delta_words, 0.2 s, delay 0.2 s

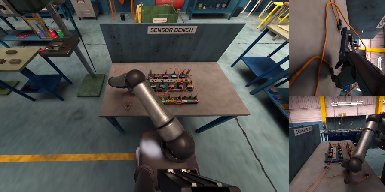R -69 735 503, 54 72 -44, 64 0 77, 10, tips 15 29 124, 15 65 125, 6 43 74, -10 40 66, -21 39 60. Base. Head 0 57. Camera 762, 0 84 54, 100 0 0

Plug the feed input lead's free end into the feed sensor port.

R right 2 down 14 near 2 cw 3 open 1t500500500i500500500m500500500r500500500l500500500 B500500500
